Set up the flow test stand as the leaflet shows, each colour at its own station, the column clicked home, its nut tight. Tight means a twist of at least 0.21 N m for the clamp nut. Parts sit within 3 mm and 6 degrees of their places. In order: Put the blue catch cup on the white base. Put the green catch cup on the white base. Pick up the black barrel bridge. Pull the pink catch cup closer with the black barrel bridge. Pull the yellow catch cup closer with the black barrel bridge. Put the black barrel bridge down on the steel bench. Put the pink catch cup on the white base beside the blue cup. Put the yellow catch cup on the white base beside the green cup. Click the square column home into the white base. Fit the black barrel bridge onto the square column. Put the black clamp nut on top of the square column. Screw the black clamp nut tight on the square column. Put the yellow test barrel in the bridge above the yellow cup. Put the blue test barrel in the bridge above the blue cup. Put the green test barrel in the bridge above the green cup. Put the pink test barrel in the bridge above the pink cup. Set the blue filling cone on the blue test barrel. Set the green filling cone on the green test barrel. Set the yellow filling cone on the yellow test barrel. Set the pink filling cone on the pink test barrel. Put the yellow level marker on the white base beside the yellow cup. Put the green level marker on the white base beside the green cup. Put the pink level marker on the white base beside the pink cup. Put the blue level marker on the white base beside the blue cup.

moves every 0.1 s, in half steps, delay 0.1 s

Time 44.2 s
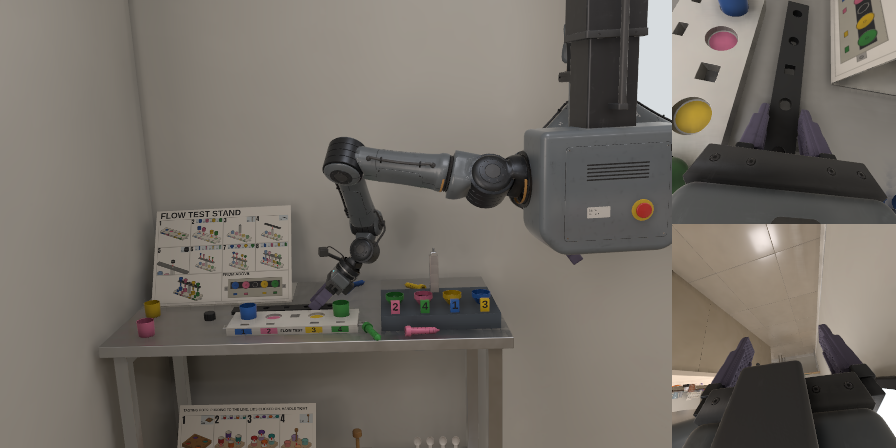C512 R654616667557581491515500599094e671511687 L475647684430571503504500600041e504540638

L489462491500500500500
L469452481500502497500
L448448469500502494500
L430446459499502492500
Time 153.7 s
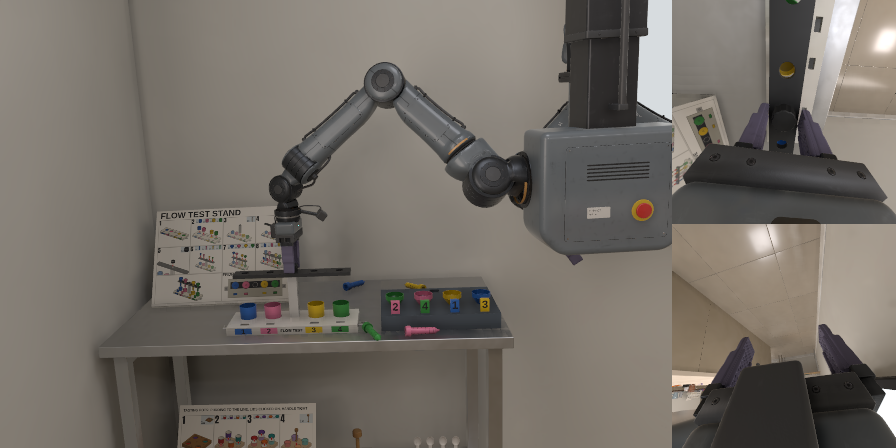C512 R653617667557581491515500599094e671511687 L465613658500600500482500402043e531498652

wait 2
L500498500500494500500
L500492500500486500500
L500484500500478500500
L500478500500470500500
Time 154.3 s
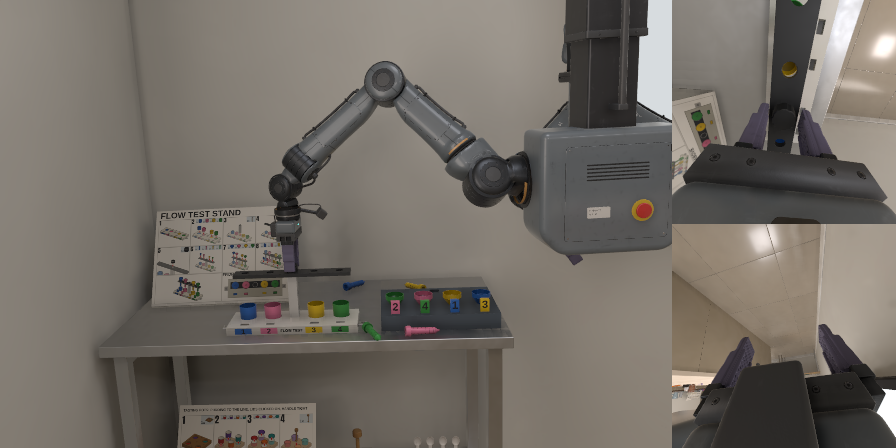C512 R653617667557581491515500599094e671511687 L465611658500600500492500400043e531497650

L504476501500464500500e507478464
L509476505500462500511e504474446
L521484513500462500500e505476439
L536492520500462500500e505482441
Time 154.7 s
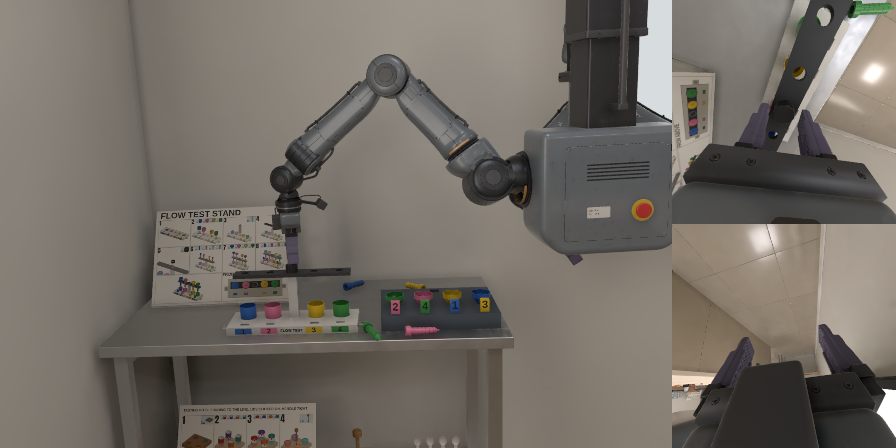C512 R653617667557581491515500599094e671511687 L467607659500600500520500402043e533492640

L550502527500464500500e505486451
L556508532499464502500e503490463
L558512534499462502500e496496462
L559512532500462500500e487506457
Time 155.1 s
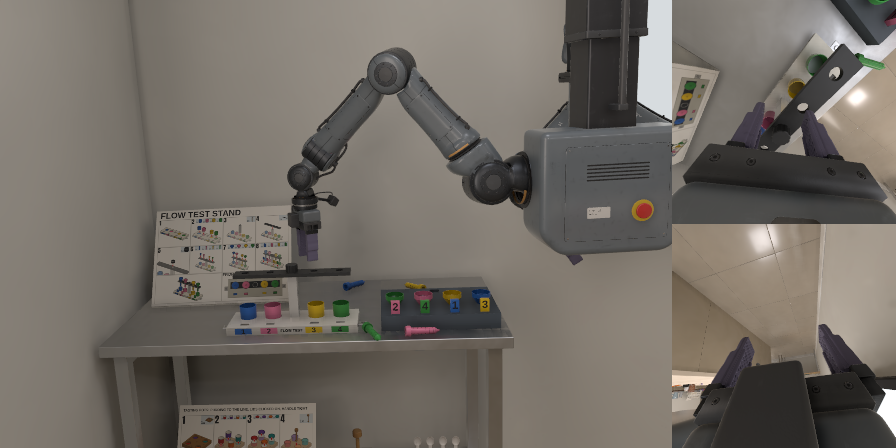C512 R653617667557581491515500599094e671511687 L479608666499600500547500412054e533490630

L559514532501462498500e479514456
L559514532500462500500e474522460
L560514535500464500500e467528464
L560514535500464500500e462536468
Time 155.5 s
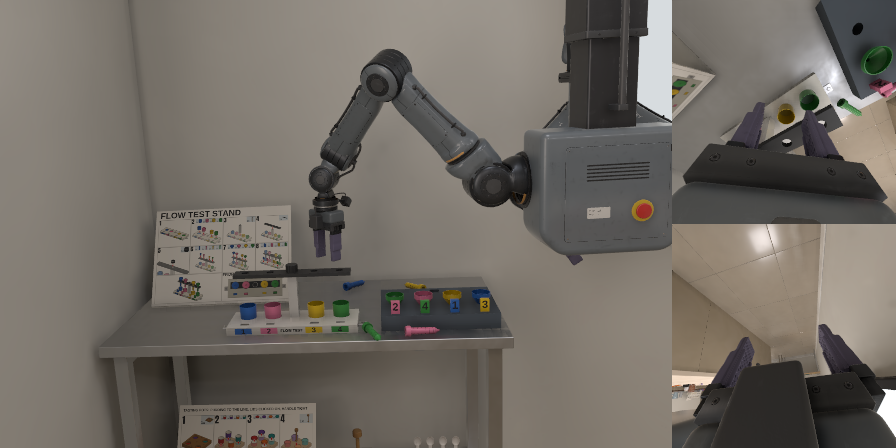C512 R653617667557581491515500599094e671511687 L492611673499600500570501429054e527494621

L559518532500462500500e462540480
L559522532500462500500e470532498
L558526534500464500500
L560528535500462500500
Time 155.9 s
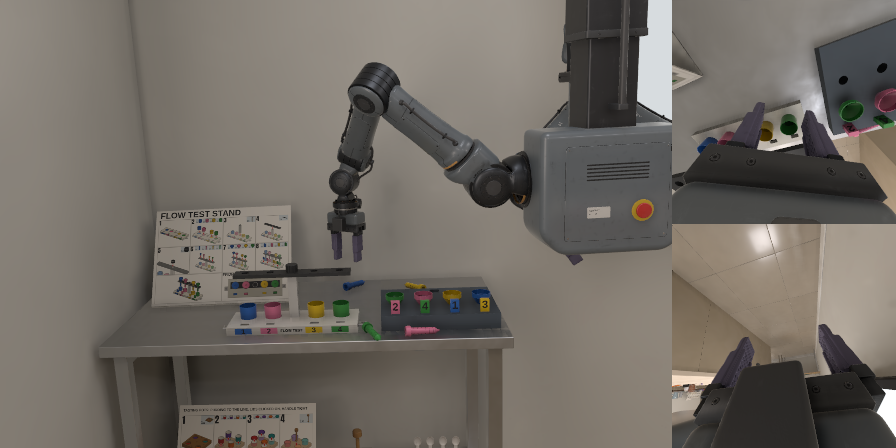C512 R653617667557581491515500599094e671511687 L505615680499600500588501452054e521501620

L561528533500462500500
L559528532501462498500
L559528532501462498500
L559528532500462500500
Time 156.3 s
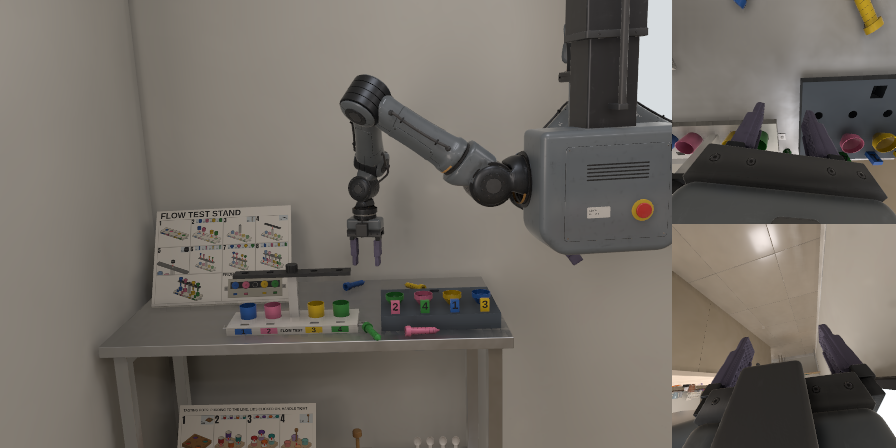C512 R653617667557581491515500599094e671511687 L518621687499600500598501479054e516508626

L561530533500464500500
L561530533500464500500
L559528532500462500500
L558528534501462498500
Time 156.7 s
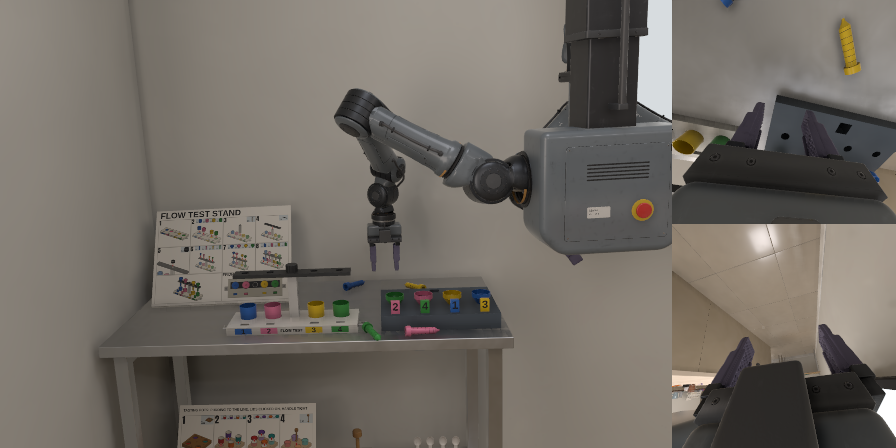C512 R653617667558581491515500599094e671511687 L531628695499600500600501507054e513515637

L558528534501462498500
L558528534500462500500
L561528533500462500500
L561528533501462498500
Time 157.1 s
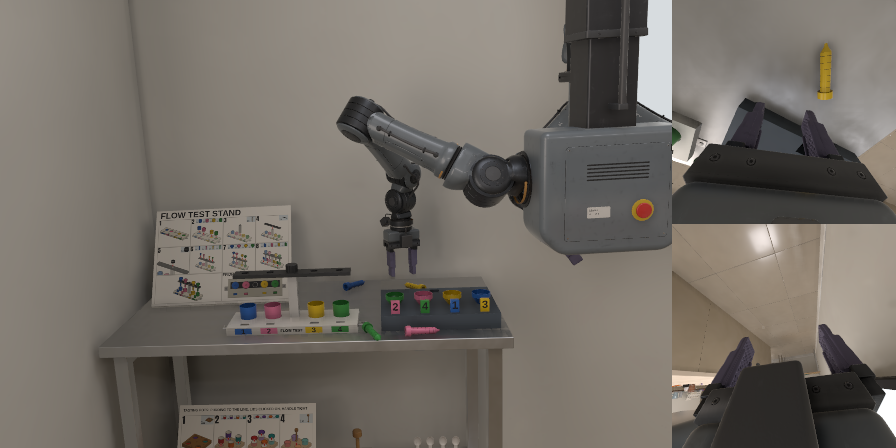C512 R653617667558581491515500599094e671511687 L544634702499600499593501536054e516518652

L558526531501464498500
L552524529500466500500
L539518522500474500500
L525512514501484498500
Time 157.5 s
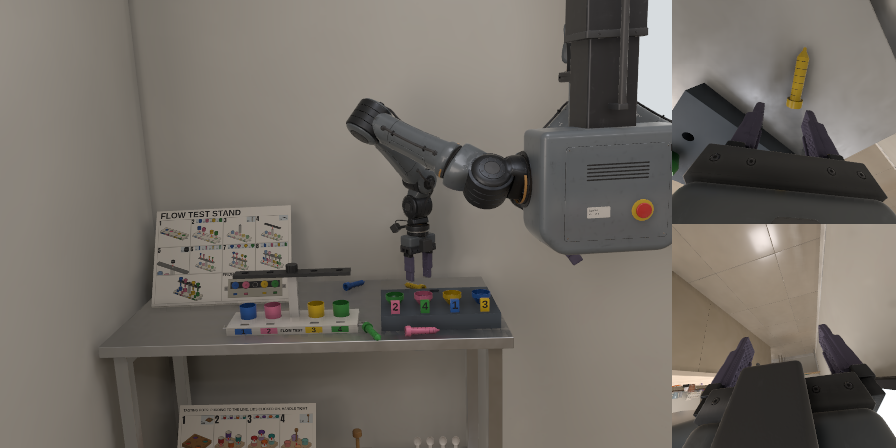C512 R654617667558581491515500599094e671511687 L556639708499600499582501557054e521520665

L510506506
hold
L500500500500500500500
L500498500
L500500500
L500508500500502500500
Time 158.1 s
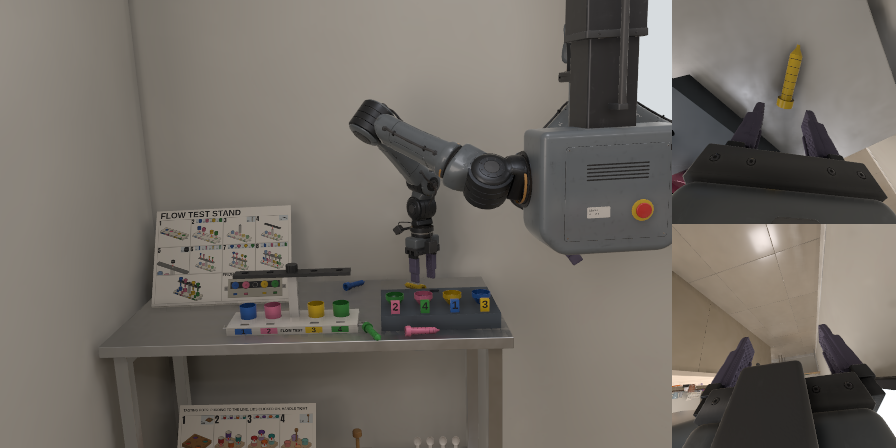C512 R653617667557581491515500599094e671511687 L557640709500600500580500560054e522520666

L501516498
L501526498500504500500
L503532497
L501532498500502500500
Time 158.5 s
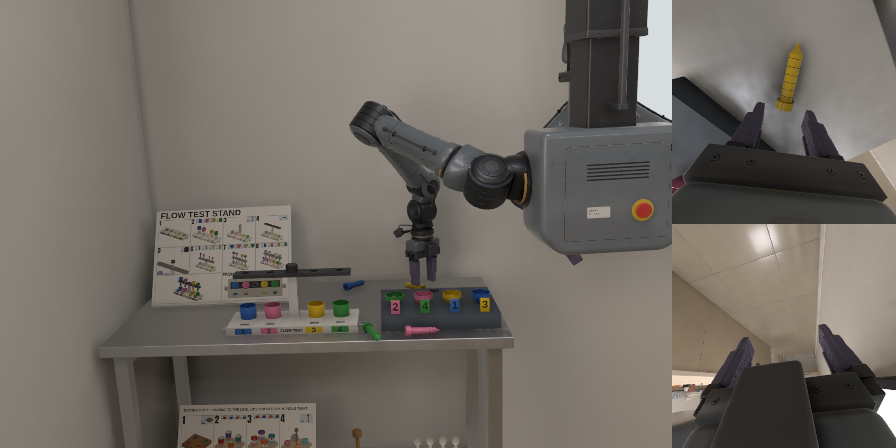C512 R653617667557581491515500599094e671511687 L557644709500600500581500558054e523523669

L501526498
L500518500
L499512502
hold
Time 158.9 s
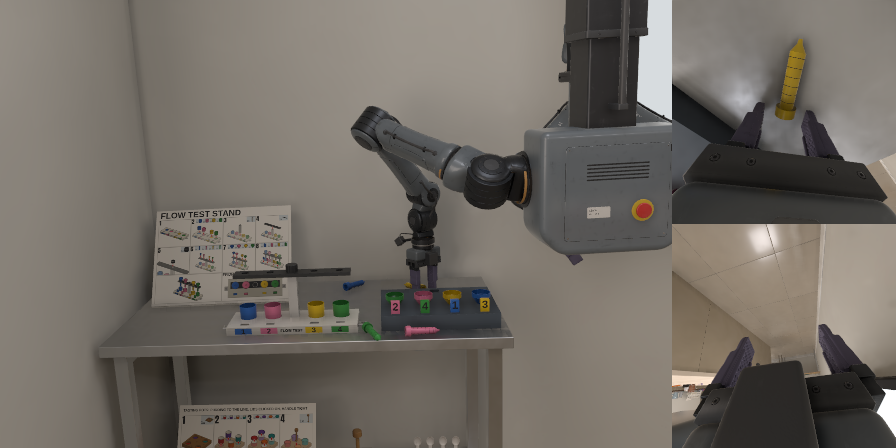C512 R653617667557581491515500599094e671511687 L557650709500600500582500558054e523525671

hold
L501500498500500500466
hold
L500500500
hold
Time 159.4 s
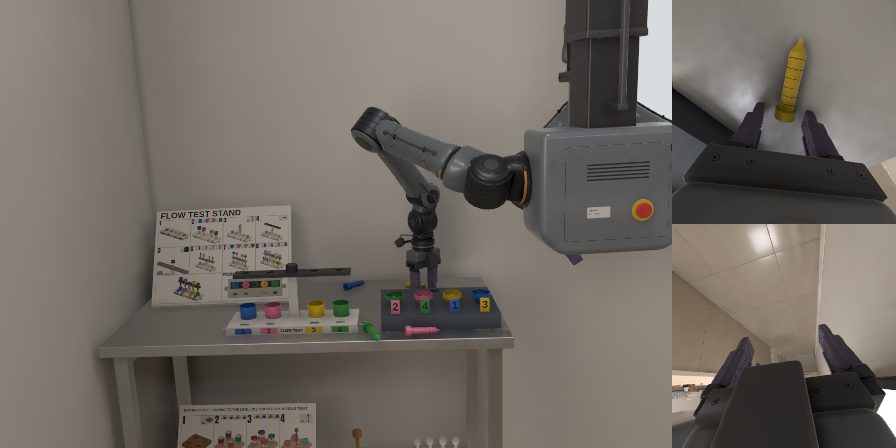C512 R653617667557581491515500599094e671511687 L557650709500600500582500558054e523526671

hold
hold
hold
hold
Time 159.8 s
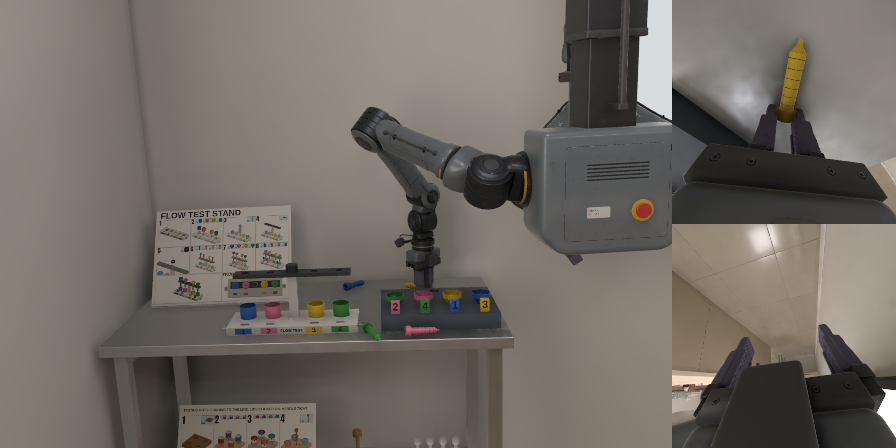C512 R653617667557581491515500599094e671511687 L557650709500600500582500558024e523526671

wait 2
L500494500
L500486500
L497476497498498499500
L491466492497494497500
L482462484491486495500
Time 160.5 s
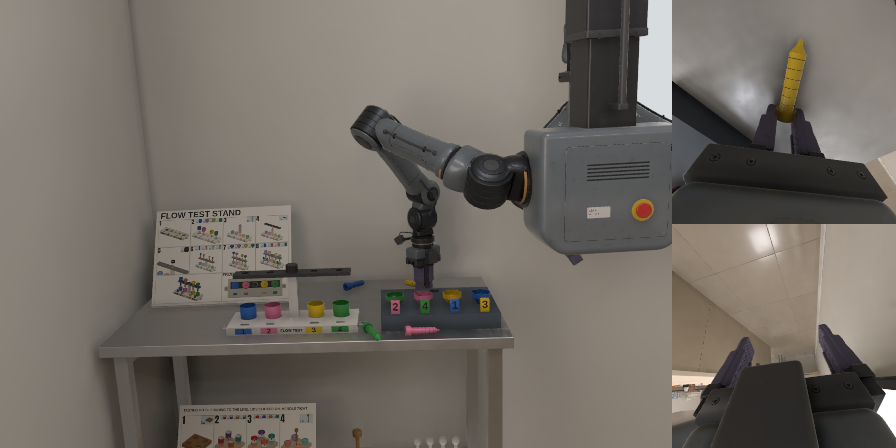C512 R653617667557581491515500599094e671511687 L557646708501600499581500559024e522523667

L473462477487480491500
L467462471485476487500
L463464469483472486500
L462464468483470483500
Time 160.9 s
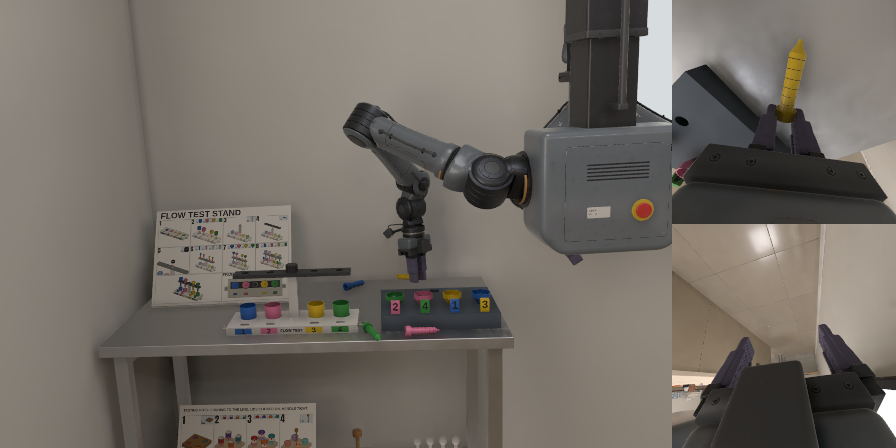C512 R653617667557581491515500599094e671511687 L551637703509599491571500571024e515523656

L462464468484470481500
L463464469486470483500
L463462469487472481500
L465462470488472480500
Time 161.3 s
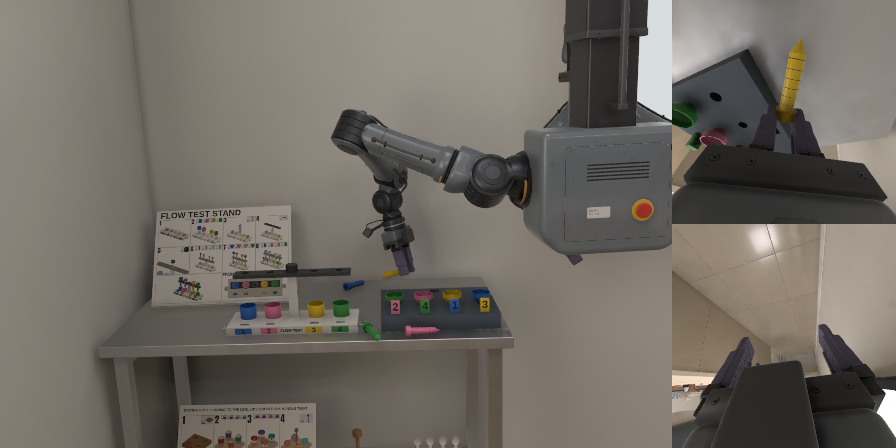C512 R653617667557581491515500599094e671511687 L543629696526595484552500585024e508527641

L464464472488470480500
L464464472488470480500e489512448
L465462470490472478500e499488455
L464460472493472478500e502482454
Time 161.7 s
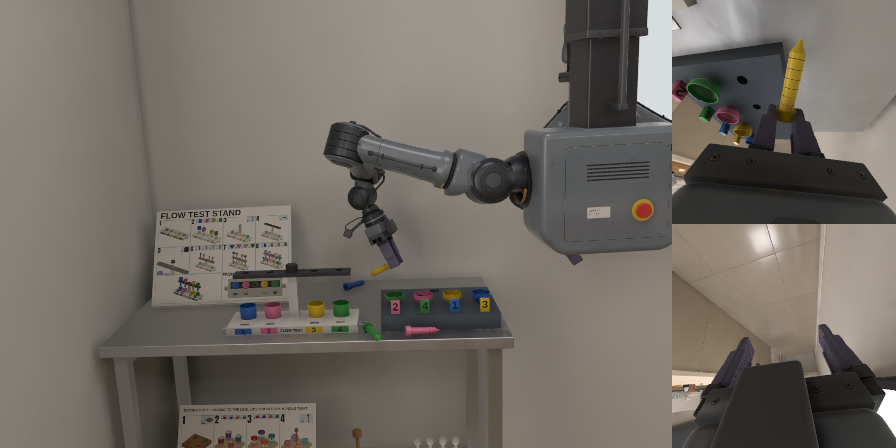C512 R653617667557581491515500599094e671511687 L535621690545588485532500595024e505530629

L462460473495472478500e502486452
L462462473495472478500
L464462474495470478500
L463460476498470477500
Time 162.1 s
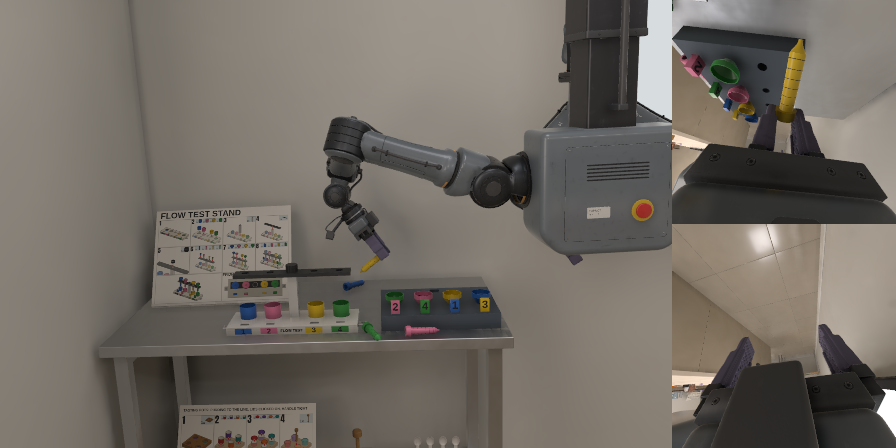C512 R653617667557581491515500599094e671511687 L527612684562578493510500599024e506527618

L463460476498472477500
L461460475501472477500
L461462478504470477500
L461462478504470477500
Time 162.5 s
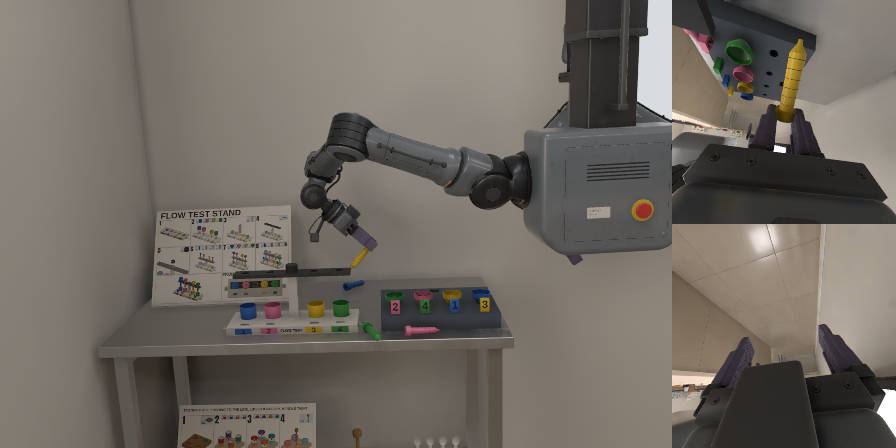C512 R653617667557581491515500599094e671511687 L518603678574567509488500599024e508525609

L460460476504472477500
L459462478505472478500
L459466478507470480500
L459472478508470478500
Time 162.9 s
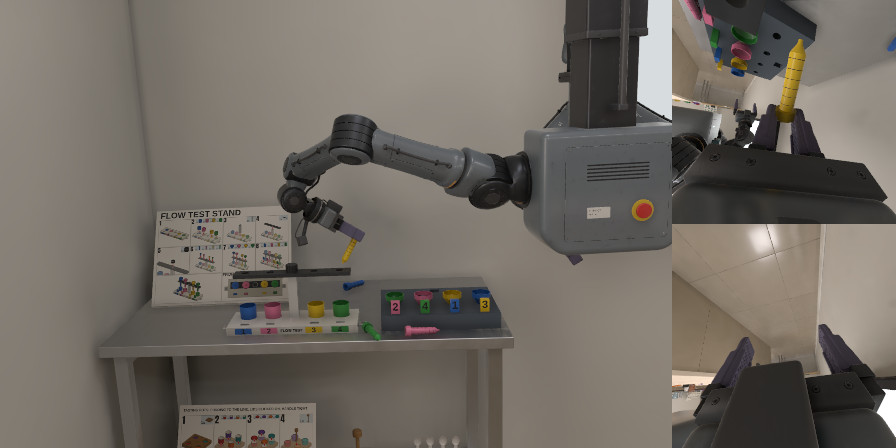C512 R653617667557581491515500599094e671511687 L509595673580553529466500594024e509528599

L459480478511472478500
L457486479513472479500
L457490479511470481500
L456492478511470481500
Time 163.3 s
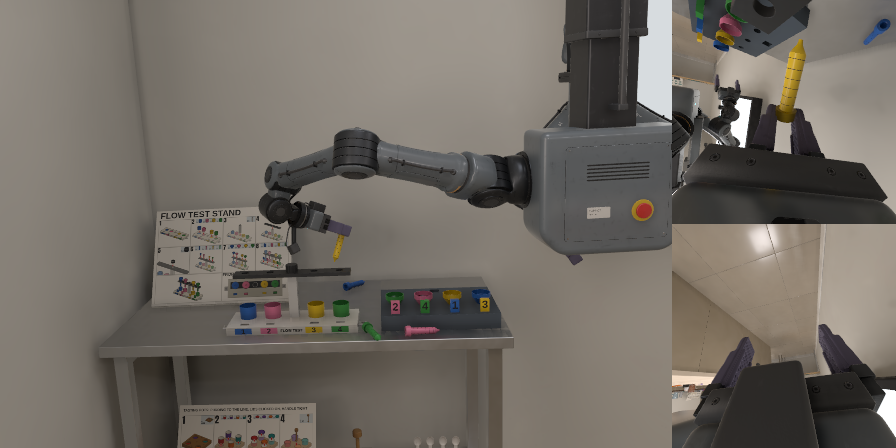C512 R653617667557581491515500599094e671511687 L500591668578537550446500584024e510537588

L454494477513470482500
L453494478516470485500
L453496478516470485500
L456500478516472485500
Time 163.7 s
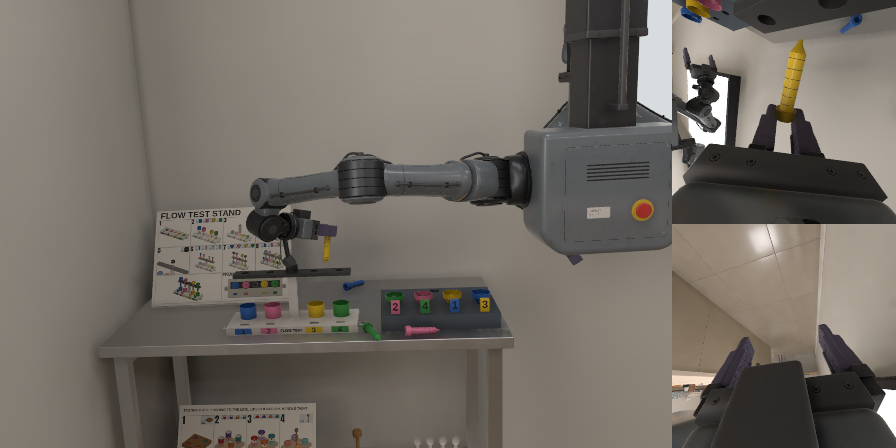C512 R653617667557581491515500599094e671511687 L490589664568520570428500570024e513551579

L459502478516474487500
L467502483513480490500
L479504490508488494500
L490502497504494498500
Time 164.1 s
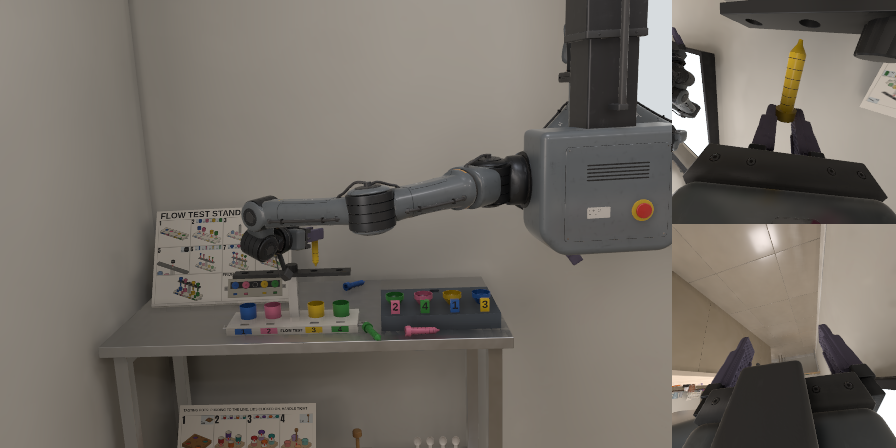C512 R653617667557581491515500599094e671511687 L482590659556506582417500557024e516562574

hold
hold
hold
L500506500
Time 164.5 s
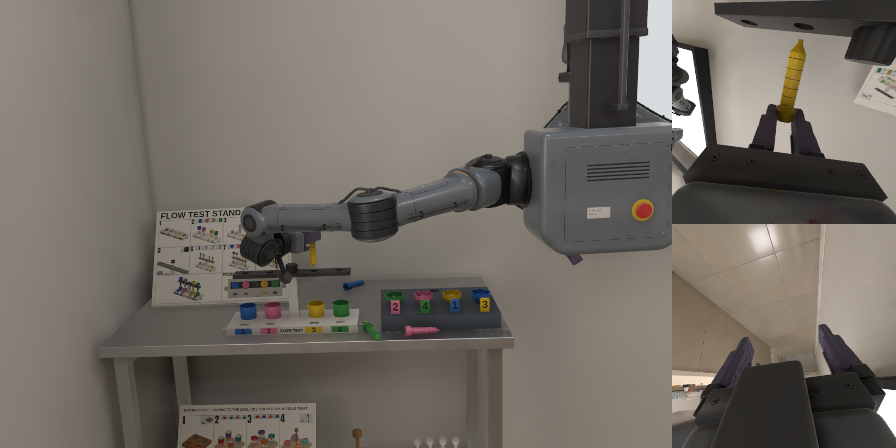C512 R653617667557581491515500599094e671511687 L481590659555505583417500555024e516563574

L500514500
L500522500498500499500
L500526500
L500524500
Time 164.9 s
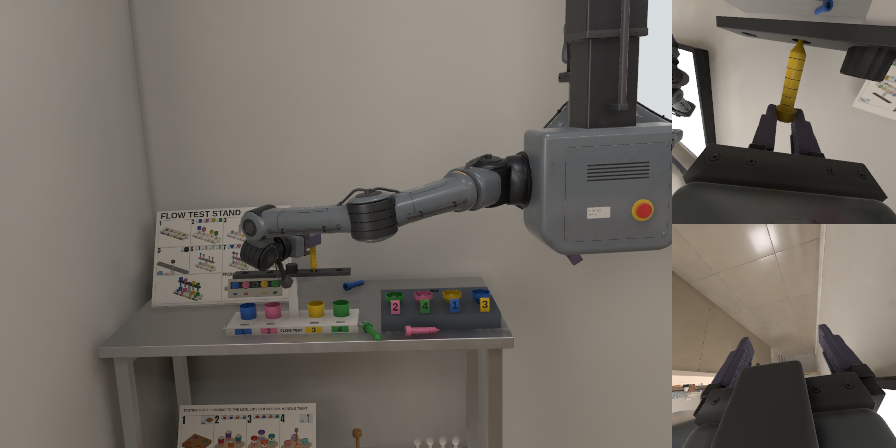C512 R653617667557581491515500599094e671511687 L481594659555506583417501555024e516564574

L500524500
L500530500
L500536500
L501540498
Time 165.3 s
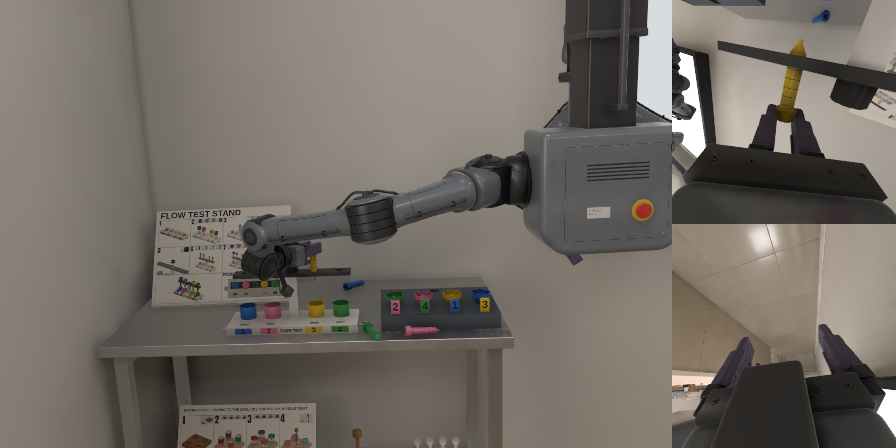C512 R653617667557581491515500599094e671511687 L481601659555505583417500555024e515565576

L501540498
L500538500
L500532500
L500522500
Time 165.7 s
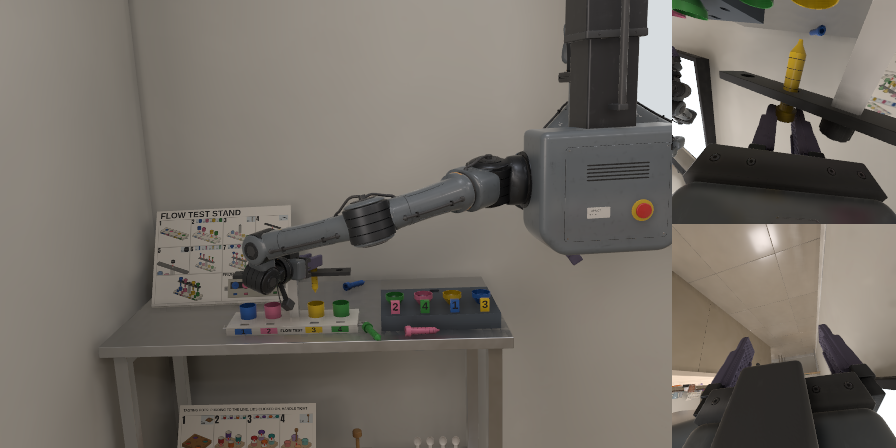C512 R653617667557581491515500599094e671511687 L481609659555505583417500555024e514567578

L500514500
hold
hold
hold
L500500500500500500511
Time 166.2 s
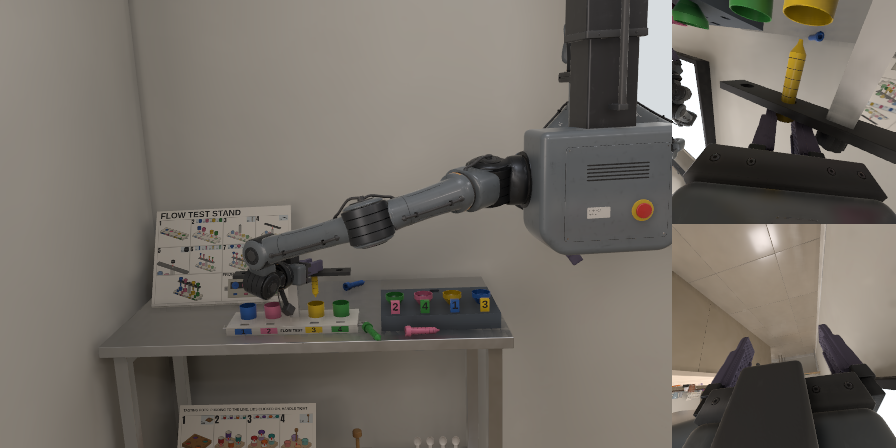C512 R653617667557581491515500599094e671511687 L481610659555506583417500555024e514568578

hold
hold
hold
hold
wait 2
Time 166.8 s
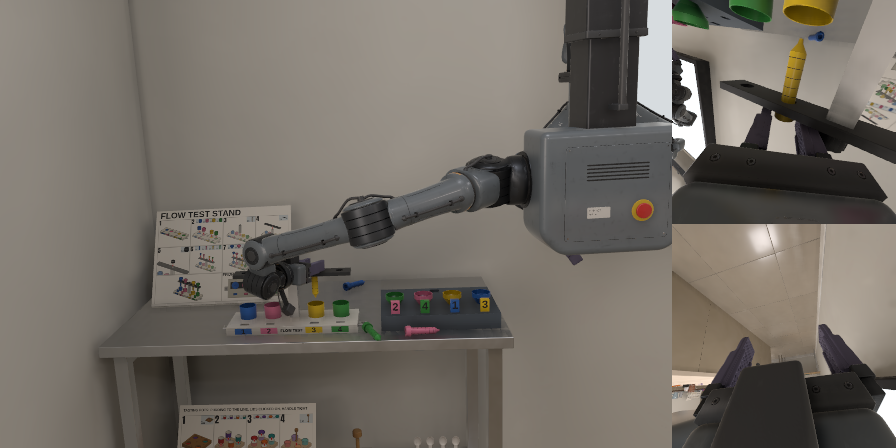C512 R653617667557581491515500599094e671511687 L481610659555506583417500555035e514568578

hold
L495494493
L490486487
L487474481499500502500
L486466483496502502519
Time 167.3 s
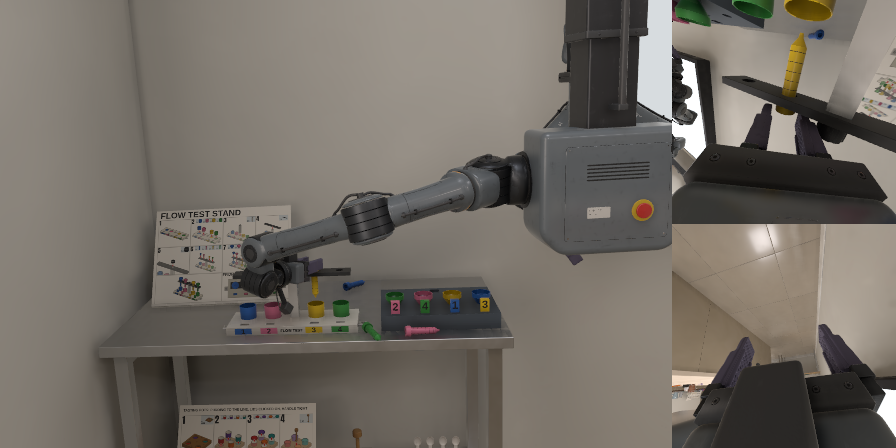C512 R653617667557581491515500599094e671511687 L479607656555506583417500555035e514564578

L495468506489502507500
L507478538481504513500
L519488564474506518500
L525494579472508521500
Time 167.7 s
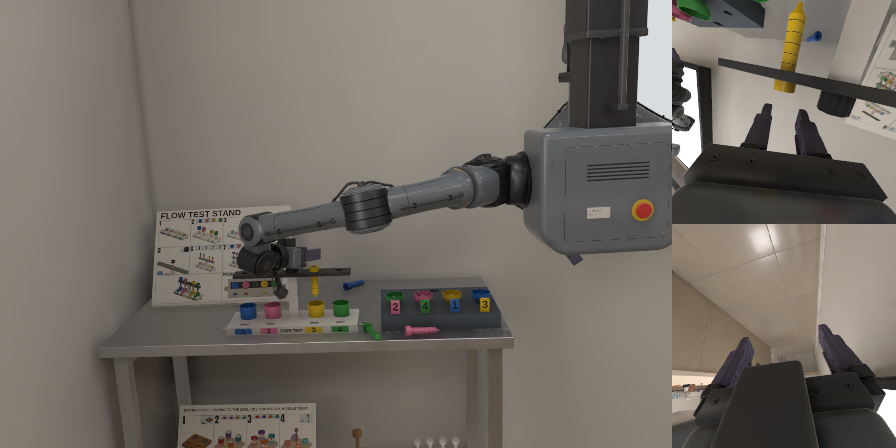C512 R653617667557581491515500599094e671511687 L480602661556519581418501557039e513560578

L525498582471508522500
L525504582469506524500
L525514582469506524500
L523522580471506525500
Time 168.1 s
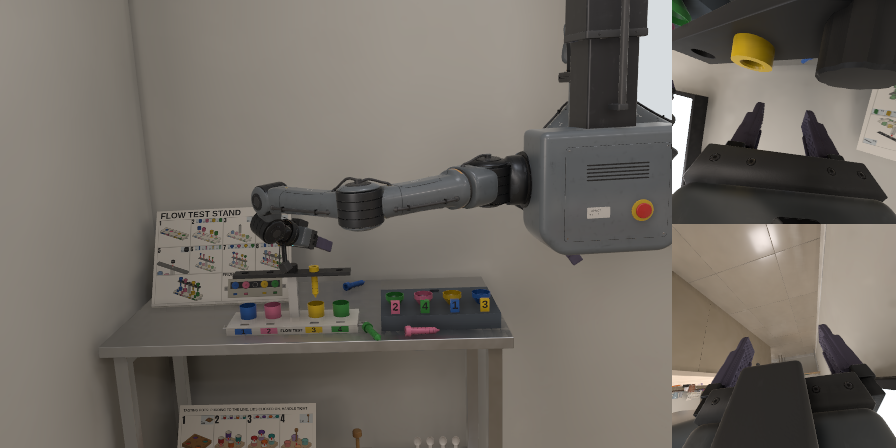C512 R653617667557581491515500599094e671511687 L486603681554549568421501562054e509559586

L523534580471506525500
L523544580471506525500e473492572
L523554578472506524500e477496580
L522564576474506525500e480498585
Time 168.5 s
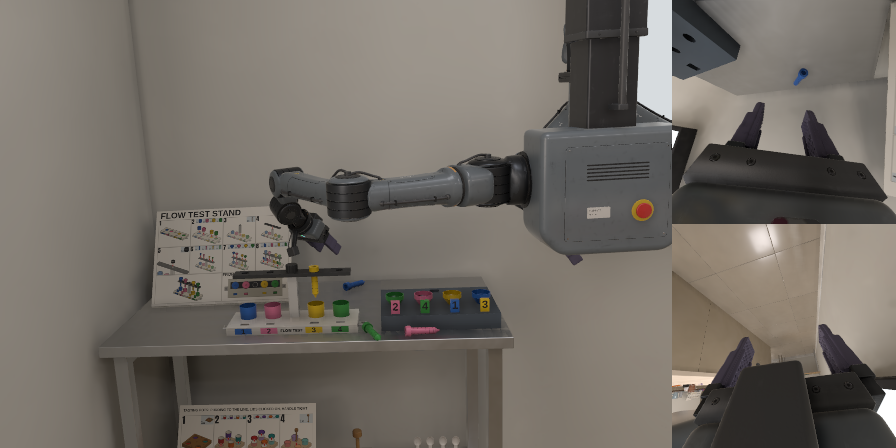C512 R653617667557581491515500599094e671511687 L491613699546572552425501566054e503557601

L521574573474506525500
L520580572475506523500
L518578568476506525500
L516572561478504523500
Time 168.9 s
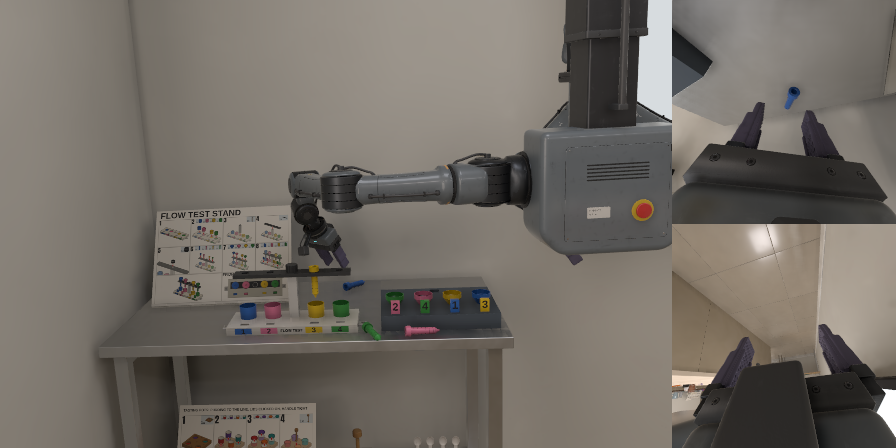C512 R653617667557581491515500599094e671511687 L495630715534587535428500569054e501556623

L512556547483502517500
L508536531491502511500
L502518513495502506500
hold
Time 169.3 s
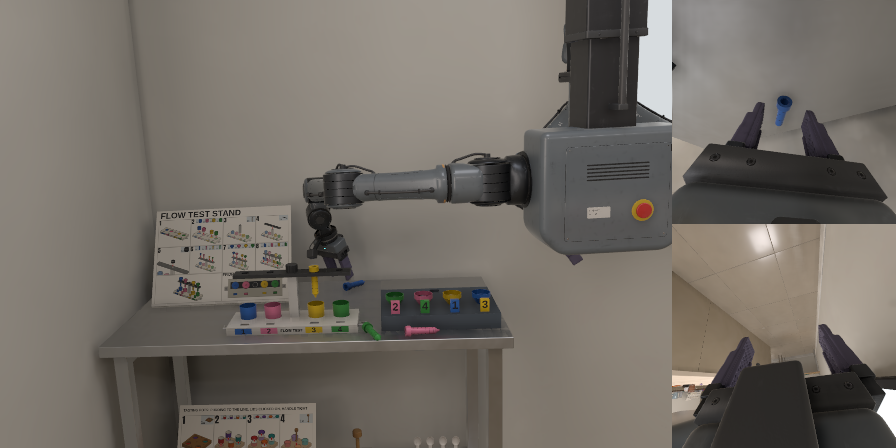C512 R653617667557581491515500599094e671511687 L497638722526593526429500571054e502558635

hold
hold
L502506501
L505516504
L508528506
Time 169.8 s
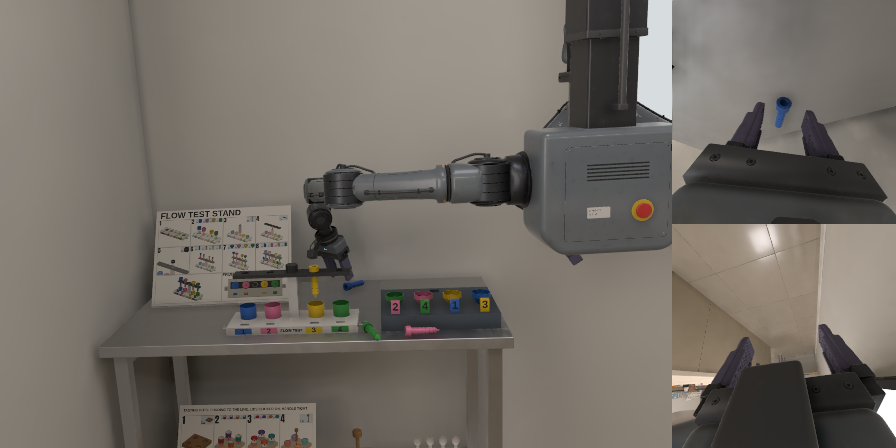C512 R653617667557581491515500599094e671511687 L497639722526593526429500571054e502558636

L508534506
L506534505
L505528504
L502520504
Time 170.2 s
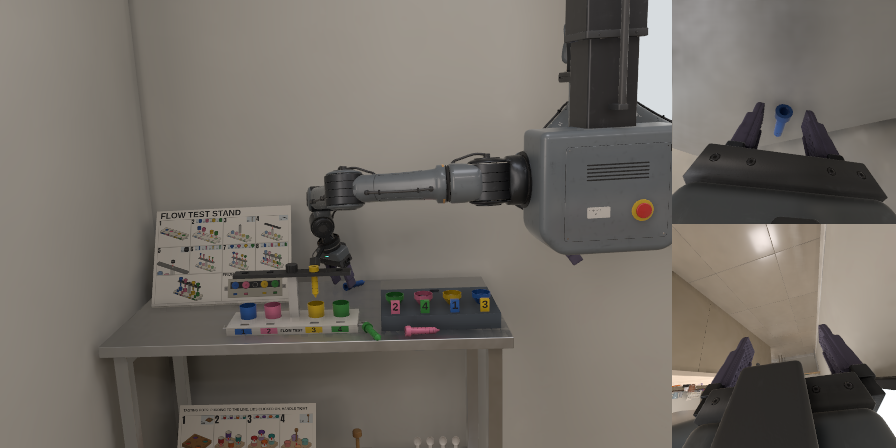C512 R653617667557581491515500599094e671511687 L499646724526593526429500571054e502559638

L500512503
L502506501
hold
hold
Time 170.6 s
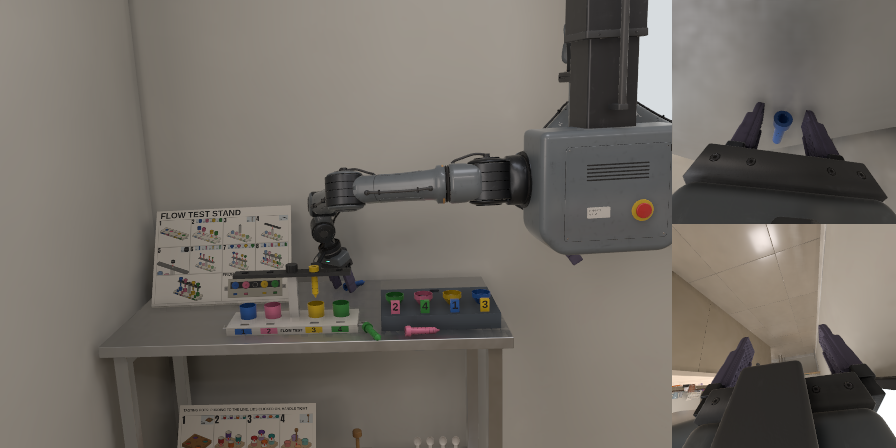C512 R653617667557581491515500599094e671511687 L499649724526593526429500571054e503560639

L498500499500500500466
hold
L500500500
hold
hold
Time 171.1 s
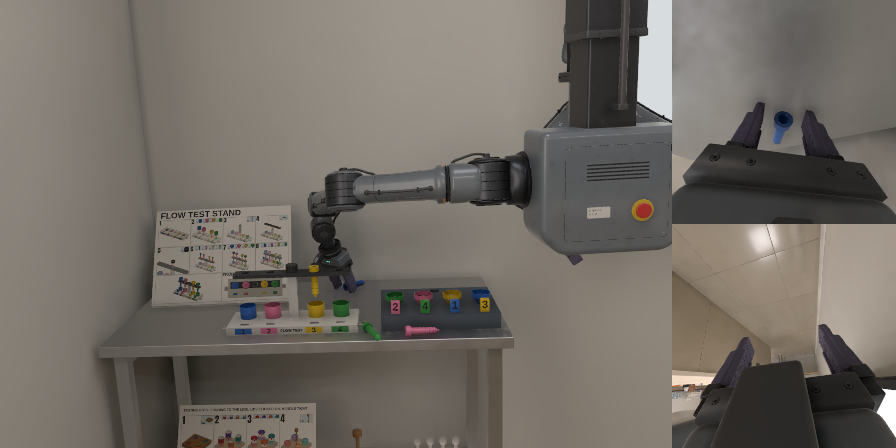C512 R653617667557581491515500599094e671511687 L499649724526593526429500571041e503560639

hold
hold
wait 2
L500500500501500498496
hold
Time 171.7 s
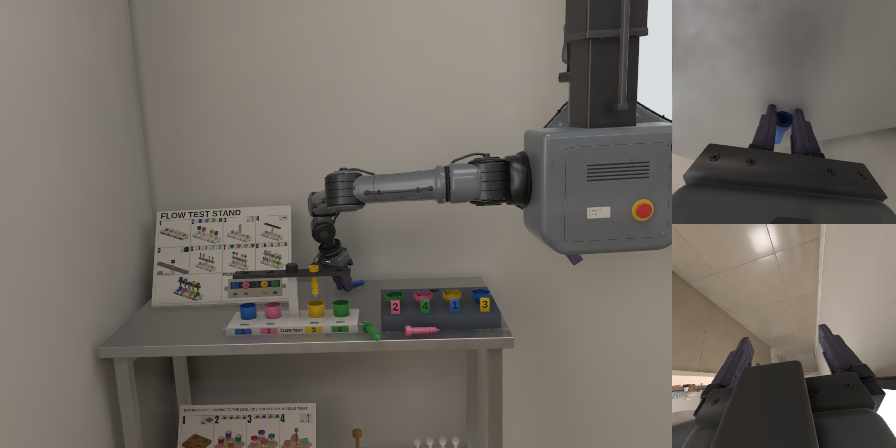C512 R653617667557581491515500599094e671511687 L499649724526593526429500571024e503560639

hold
hold
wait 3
L500494500
L500486500
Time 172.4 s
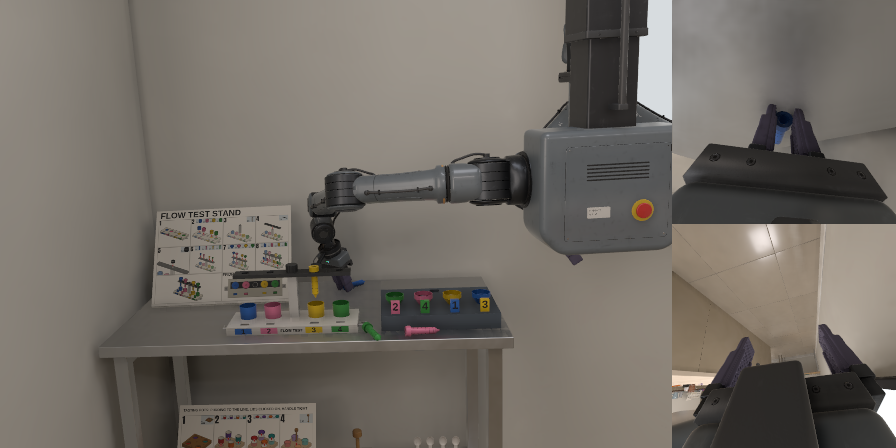C512 R653617667557581491515500599094e671511687 L499648724527593526429500571024e502560638

L498480499
L498476499
L498478499
L498484499
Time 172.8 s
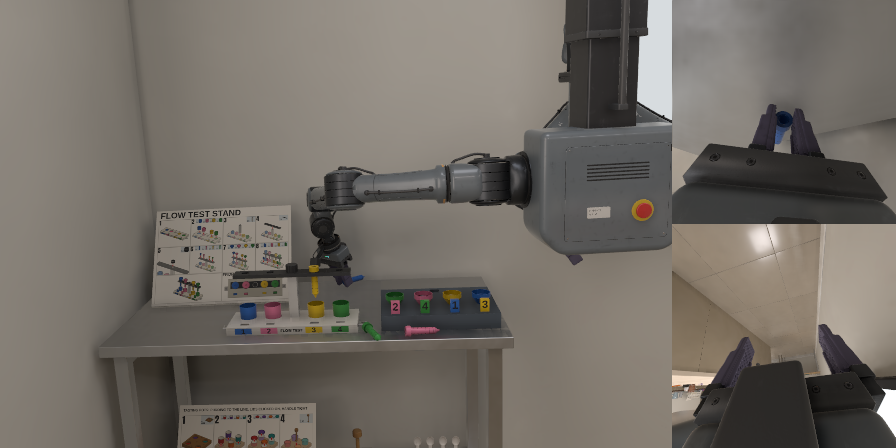C512 R653617667557581491515500599094e671511687 L499644724527593526429500571024e502559637

L500492500
hold
hold
R500498500
R500494500 L500502500
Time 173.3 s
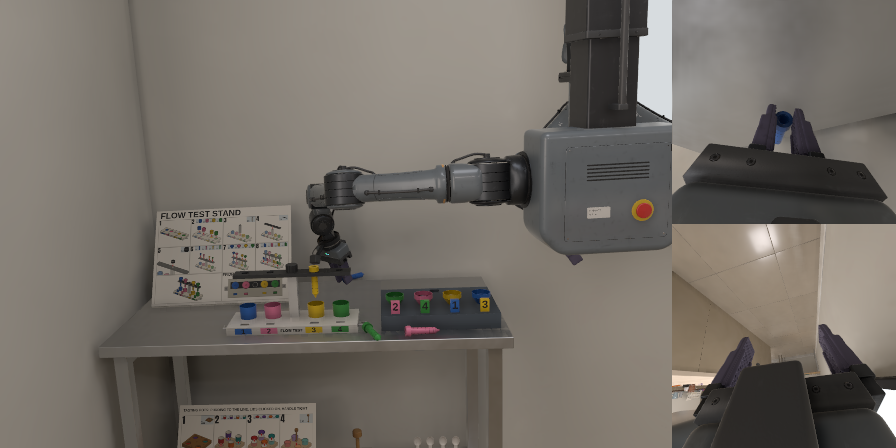C512 R653617667557581491515500599094e671511687 L499643724527593526429500571024e502559637

R500488500e500488500 Le500488500
R500480500e499480502 Le500478503
R500476500e499474502 Le502476504
R500472500e497470500 Le500476506
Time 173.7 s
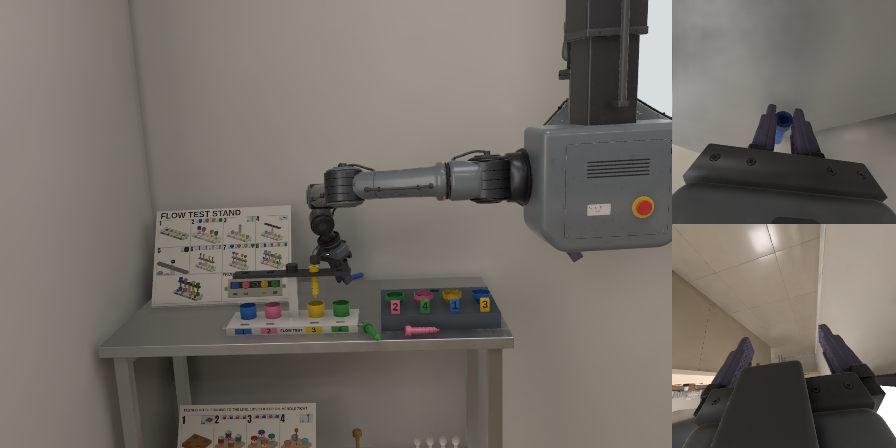C512 R653613667557581491515500599094e671507687 L499643724527593526429500571024e502555638

R500466500e500466500 L500502500e502472507
R500462500e500464500 Le502472507
R500460500e500462500 Le502472507
R500460500e500460500 Le502470510
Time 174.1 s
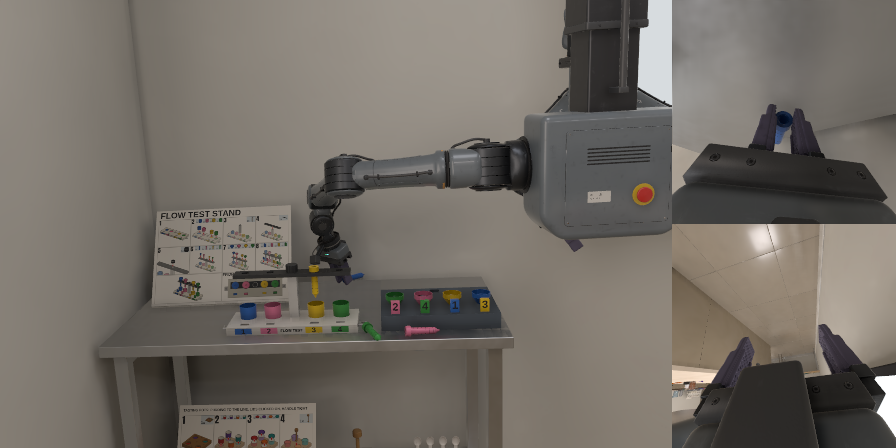C512 R653605667557581491515500599094e671499687 L499643724527593526429500571024e503549640

R500460500e500460500 Le502470510
R500460500e500460500 Le502472510
R500462500e500462500 Le504474511
R500466500e499464502 Le504474511
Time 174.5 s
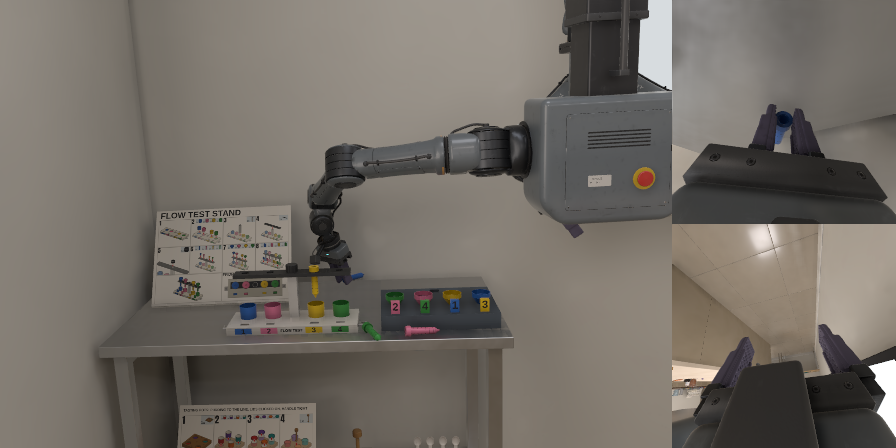C512 R653596667557581491515500599094e671490687 L499643724527593526429500571024e504543643

R500470500e497468500 Le505476510
R500476500e497474500 L500498500e502482507
R500482500e499480502 Le502488504
R500486500e500486500 L500498500
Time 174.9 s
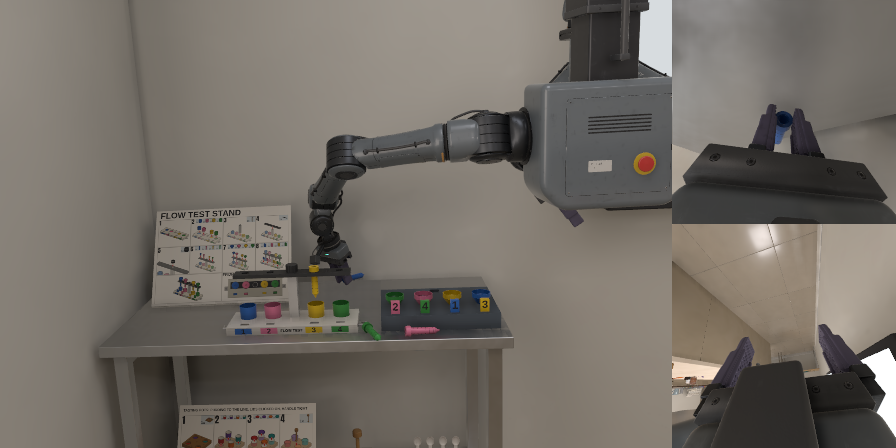C512 R653590667557581491515500599094e671485687 L499643724527593526429500571024e505539645

hold
hold
L494494495499504502500
L489488488496510505500
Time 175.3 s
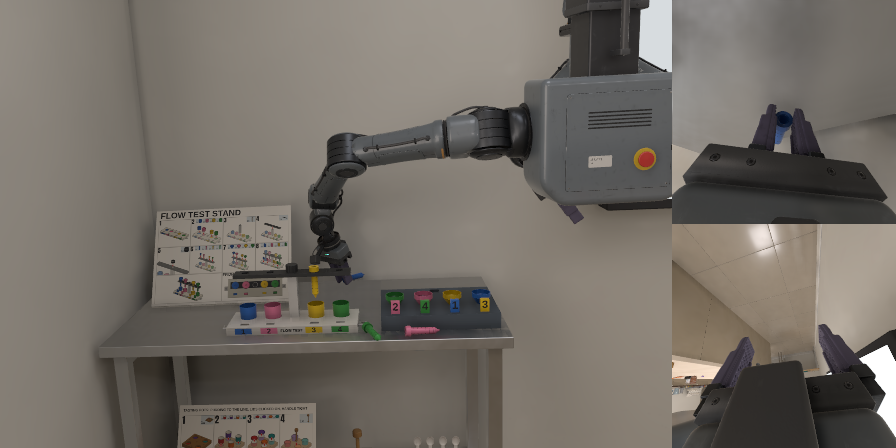C512 R653589667557581491515500599094e671484687 L499643724527593526430500571024e505538645

L480482477492516509500
L472476468488524514500
L467472464489528517500
L469470463487530518500
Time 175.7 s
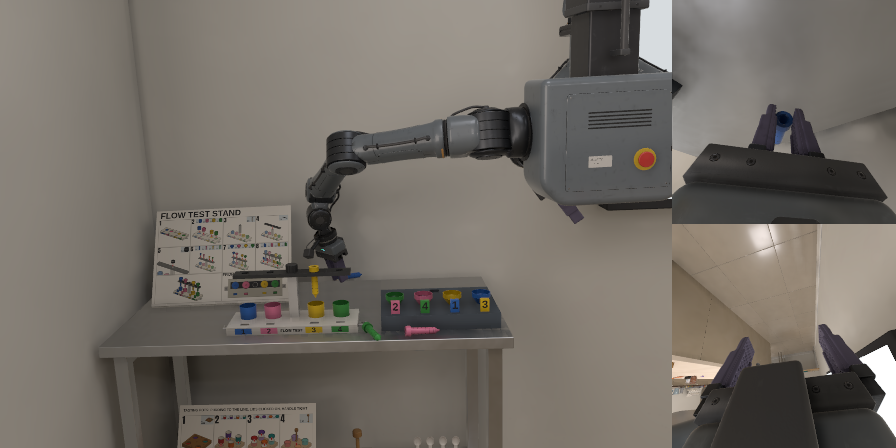C512 R653589667557581491515500599094e671484687 L494638718522596517441500581024e504536645

L467468461489530519500
L466468463489530519500
L465468465489530519500
L465468465490530521500
